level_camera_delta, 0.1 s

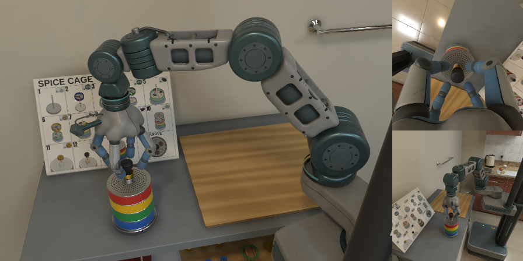R -177 546 673, 0 100 0, 12 0 99, 55, tips 0 -37 157, 37 0 157, 0 37 158, -37 0 158. Base. Camera 744, -1 56 83, 100 1 0

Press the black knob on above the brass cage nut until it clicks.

R502475502500500500501t500499500i501500500m500501500r500500500 B500500500
